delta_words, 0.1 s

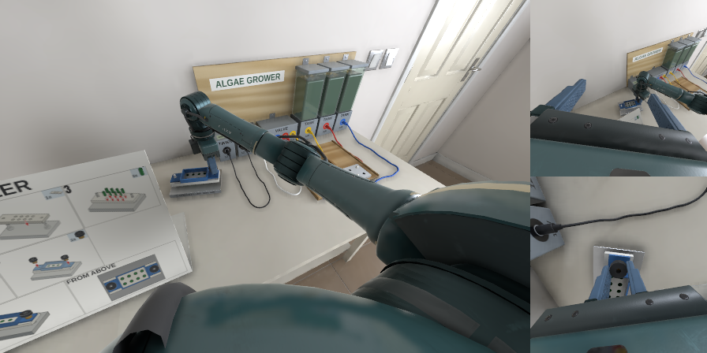R -179 391 459, 0 100 0, 48 0 -88, 28. L -325 -33 186, 5 35 94, 95 26 -15, 110. Base. Head -26 43. Camera 1327, 0 69 73, 100 0 0

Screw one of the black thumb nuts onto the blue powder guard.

R right 2 down 1 away 1 cw 24 tipright 1 open 15 L right 0 B500500500
